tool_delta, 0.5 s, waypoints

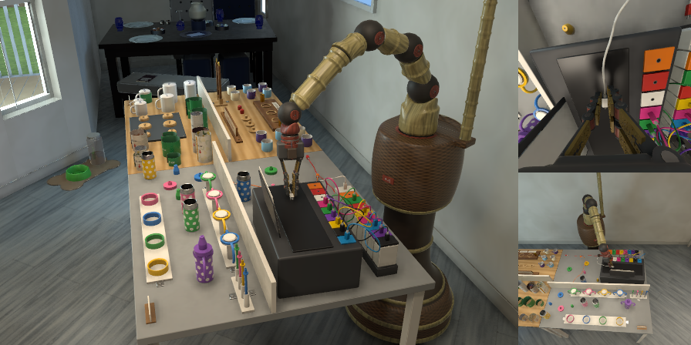R 102 911 1595, 2 98 -20, 100 0 9, 11. Base. Camera 1102, -1 47 89, 100 1 0

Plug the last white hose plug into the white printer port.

R472553406513500560489 B500500500
